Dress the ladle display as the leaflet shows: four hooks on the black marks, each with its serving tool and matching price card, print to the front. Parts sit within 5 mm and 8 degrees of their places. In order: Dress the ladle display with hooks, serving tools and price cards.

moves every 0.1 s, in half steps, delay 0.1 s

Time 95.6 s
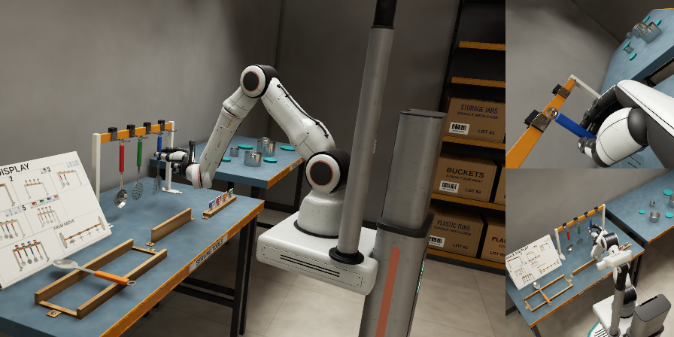C512 R414584678407499536536500593011t522549676i534582678m509582678r486560580l469560572e507502593

R491504504
R498504501
hold
hold
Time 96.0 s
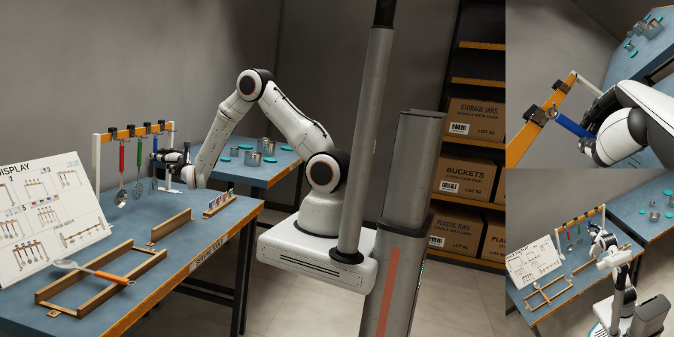C512 R411586679407499536536499593011t522549676i534582678m509582678r486560580l469560572e505505594

hold
hold
R504500499t504536485r499501499
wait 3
R504502499t502519494i498490496m499490495
R504504499t499500500i500499500m500499500
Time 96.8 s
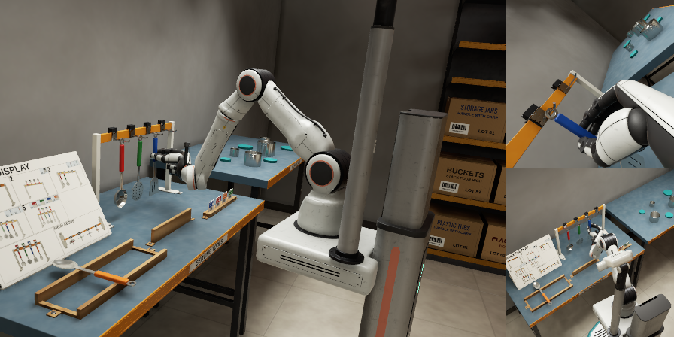C512 R411586679407500536536499593011t522549676i534582678m509582678r485561579l469560572e505505594

Rt500499500i500501500m500501500
Rt500499500i500502500m500502500
Rt499499500i500502500m500502500
Rt499498500i500503500m500502500
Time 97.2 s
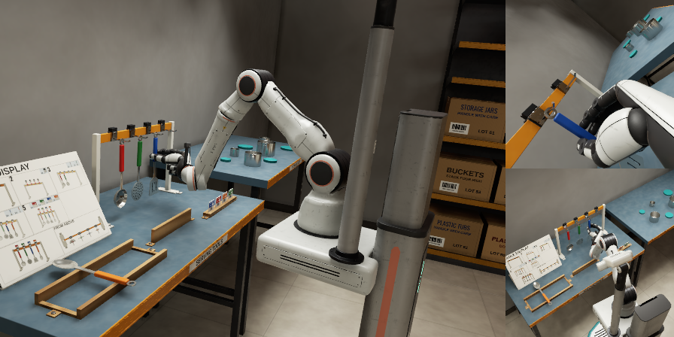C512 R411586679407500536536499593016t523546676i534584678m509584678r485561579l469560572e505505594

Rt499492500i500508500m500509500r500498505l501498504
R504498499t499491500i500511500m500511500l500498504
R520496492r501496506l501497508
R541496484r500499507l500499505
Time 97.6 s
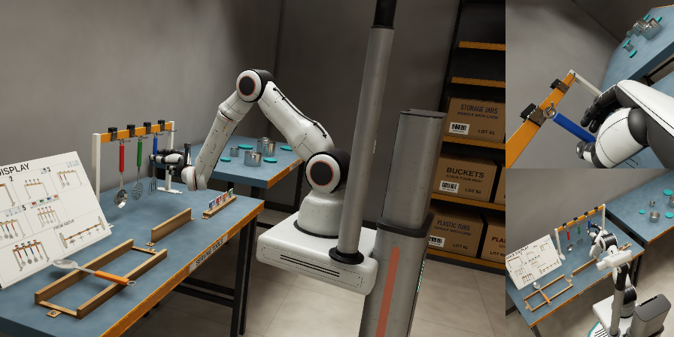C512 R411587679407500536536500593031t521539677i534592678m509592678r486559583l469558575e505505594

R563496475504496500500r500499506l500500504
R578498468508492499500r500500506l501500502
R582498451514486497500r500500503l501500502
R575498434519480495500r500500503l501500502
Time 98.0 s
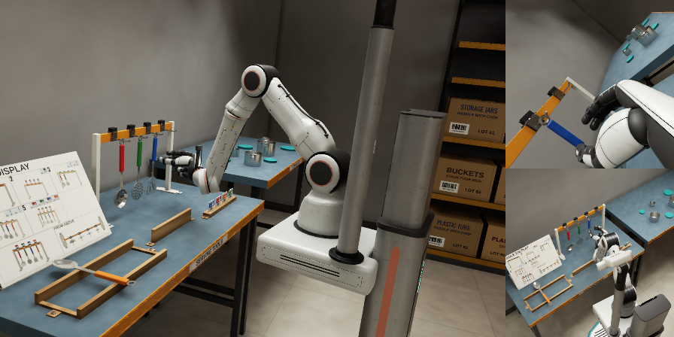C512 R424587674406500534534497594038t521537676i534596678m509596678r486557591l469557581e509500594

R550498420523474493500l500500502
R525498411525472492500
R506498410526470494500l501499501
R494498414526470494500l501499501
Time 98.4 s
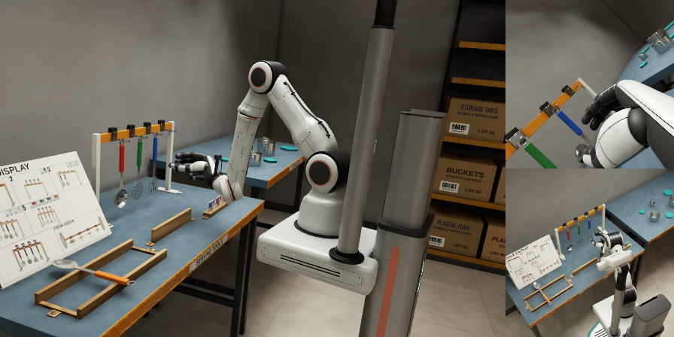C512 R435587656402502518517480596038t521536676i534596678m509596678r486557594l469557584e514498596

R492498419525470492500
R492498424525470492500
R491496428526472494500
R489496429525472492500
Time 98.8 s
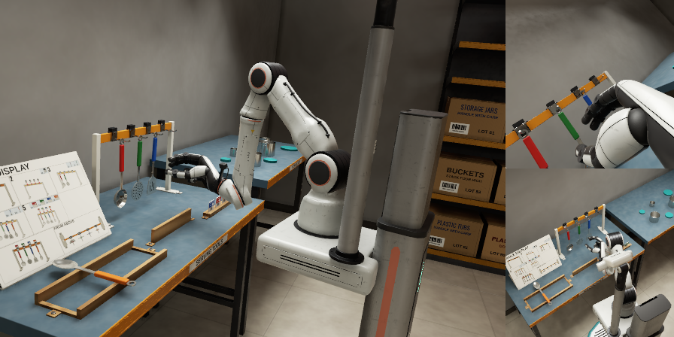C512 R434587638400507498496462592038t521536676i534596678m509596678r486557594l470556584e514499598

R490498431527470492500
R493496432527470492500
R492496435525470492500
R492494435524470491500
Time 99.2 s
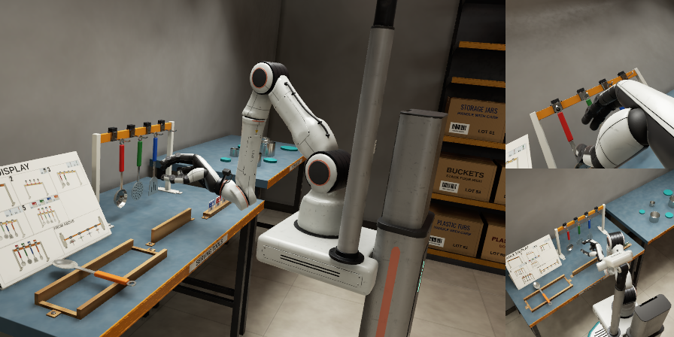C512 R432587622403516481475446580038t521536676i534596678m509596678r486557594l470556584e515498599

R491494437526472490500
R491494437527472492500
R491496437525470492500
R492496436526470490500
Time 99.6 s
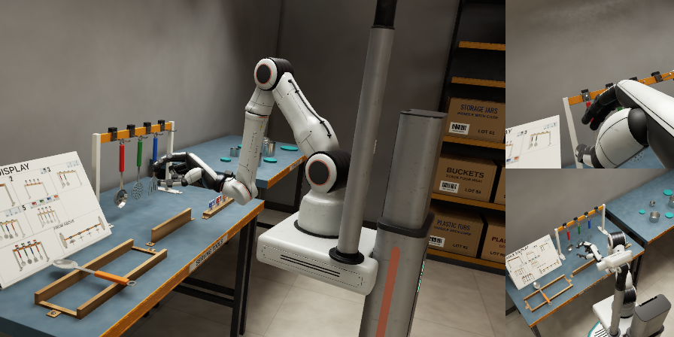C512 R430587607410527466457434562038t521536676i534596678m509596678r486557594l470556584e518495597

R491494437526472490500
R490494435526472490500
R491494437526472490500
R491494439526472490500
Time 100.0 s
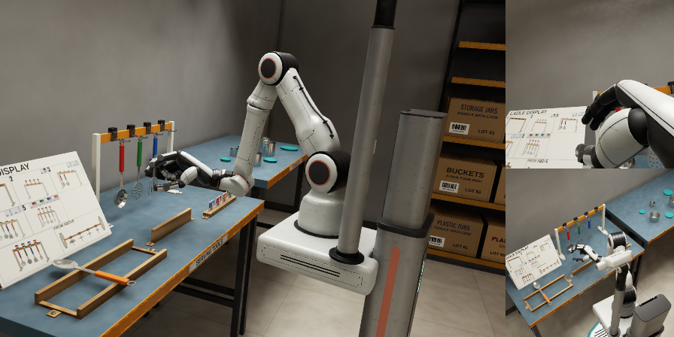C512 R428587591422543454440428535038t521536676i534596678m509596678r486557594l470556584e522488591

R491494437526472490500
R491494437526472490500
R491494437527472492500
R489494438525472492500
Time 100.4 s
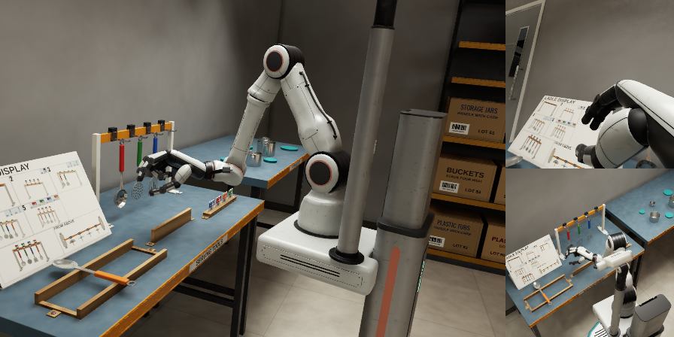C512 R426588578435556449431429511038t521536676i534596678m509596678r486557594l470556584e524484585

R488494436524474491500
R490492435526474490500
R489492433527472492500
R490494435527474492500
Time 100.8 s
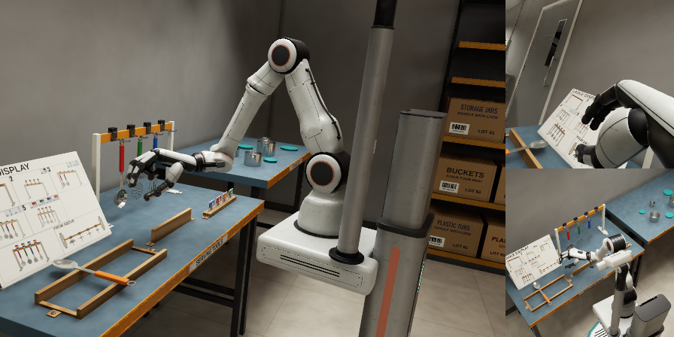C512 R424588564449570449426434483038t521536676i534596678m509596678r486557594l470556584e527480577

R489494433527474492500
R489494429525472492500
R489494429524474491500
R489494427524474491500
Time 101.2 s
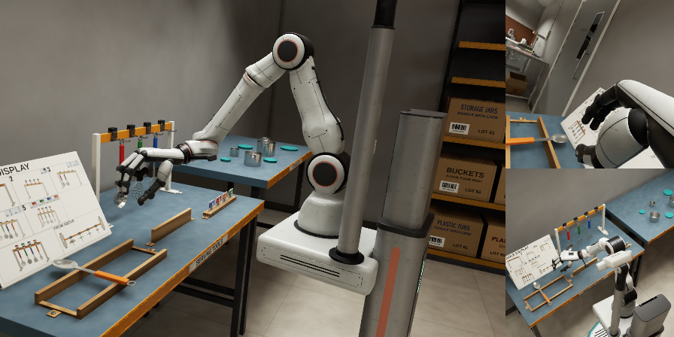C512 R422588549465582455429445456038t521536676i534596678m509596678r486557594l470556584e529477570

R490494425525472492500
R490498425525474492500
R489504423525474492500
R488510419525474492500
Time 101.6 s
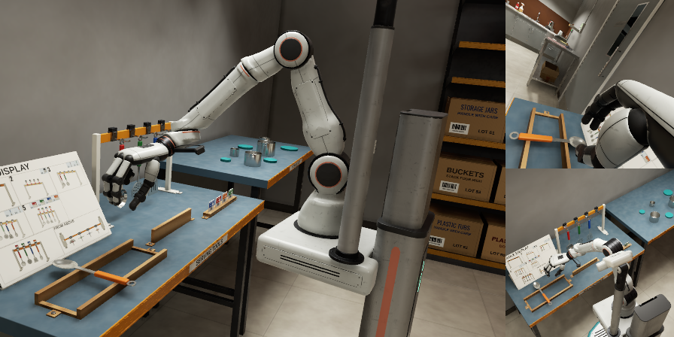C512 R420588533479592466436461434038t521536676i534596678m509596678r486557594l470556584e528477563

R488524419523474493500
R490538420523474493500
R492558430523474493500
R494576440523474493500
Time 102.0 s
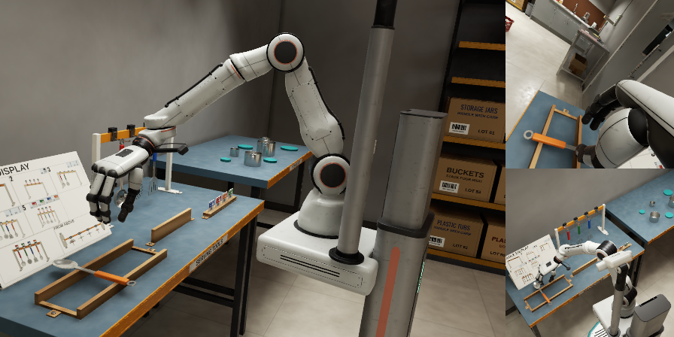C512 R418594516491598482449480416038t521536676i534596678m509596678r486557594l470556584e521480556

R497588458520476492500
R499586475517480493500
R500572489510488498500
R503554497504494500500
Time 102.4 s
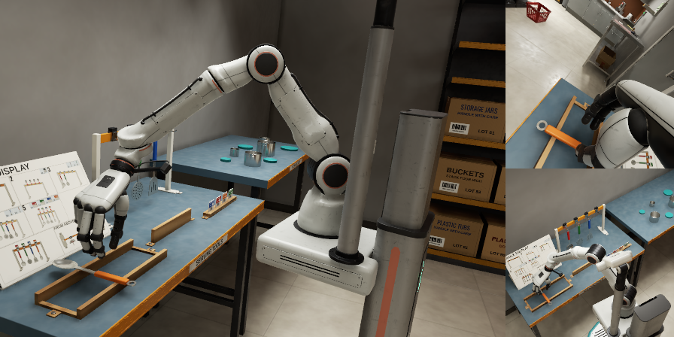C512 R417613507500600498465498406038t521536676i534596678m509596678r486557594l470556584e507489549

R504526500
hold
hold
hold
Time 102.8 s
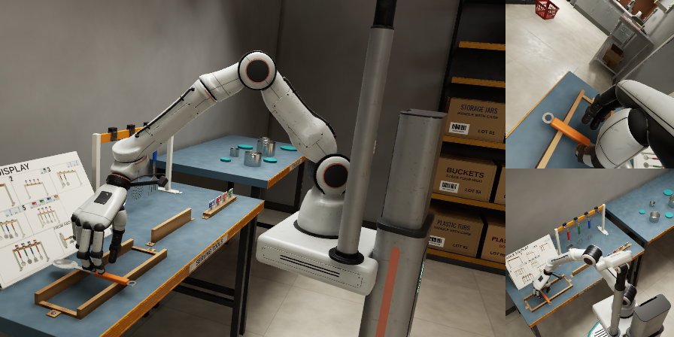C512 R417620506500600500468500405038t521536676i534596678m509596678r486557594l470556584e504493548

hold
R501498502
hold
hold
hold
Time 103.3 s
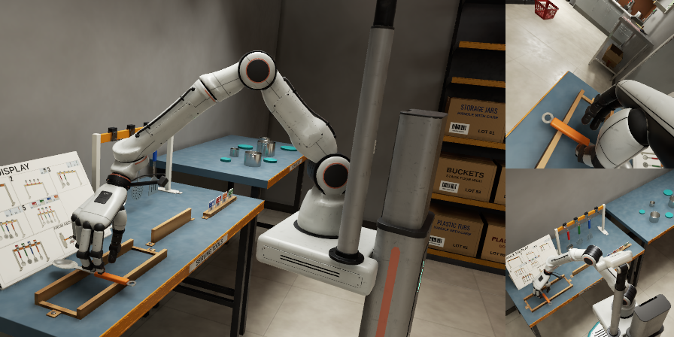C512 R417620507500600500467500405038t521536676i534596678m509596678r486557594l470556584e504493548

R504516500t500505500i500495500m499495500
R504532499
R504536499i500495500m500495500
R502526499t500504500i500495500m500495500
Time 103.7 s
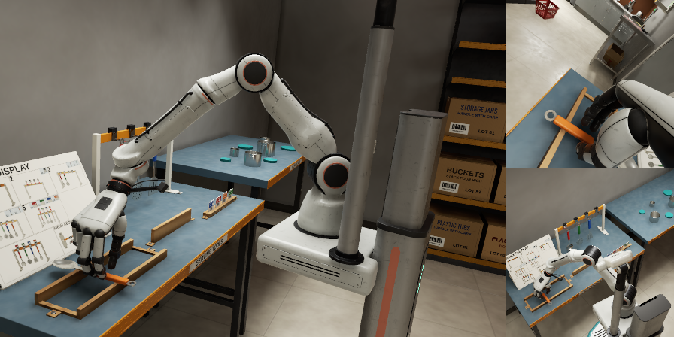C512 R417625506500600500467500405029t521541676i534592678m509591678r486557594l470556584e502494548

R503514501t500504500i500495500m500495500
R502504499t500504500i500494500m500495500
Rt500504500i500494500m500495500
Rt500504500i500494500m500495500
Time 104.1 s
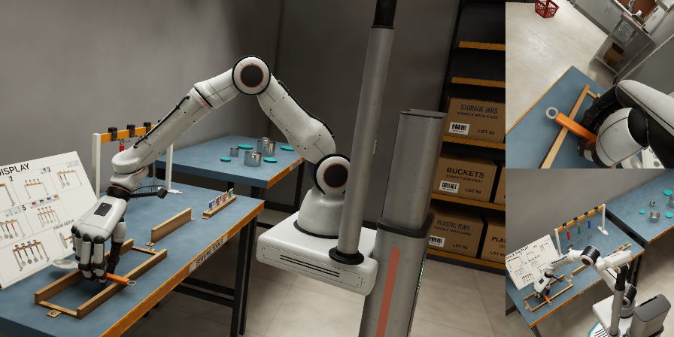C512 R417628506500600500467500405019t521545676i534585678m509585678r486557594l470556584e500496548

Rt500504500i500494500m500494500
Rt501507498i499496498m500497498r500500499
Rt502522493i498490496m499491495r500501496l500500497
R503498501t504537485i496484493m499485491r500500496l501500496
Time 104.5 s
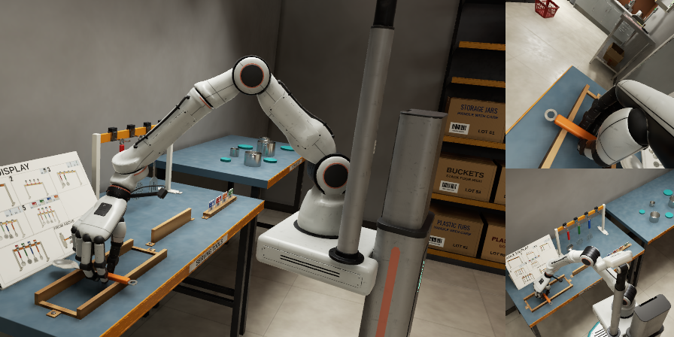C512 R417628506500600500467500405014t521546677i534581678m509582678r486557594l470556584e500496548

Rt505539483i496481492m499482491r500500496l501501496
R503494501t505539484i496480492m499481491r500500496l501501496
R503476501r500500496
R503456501r500501496l500501497
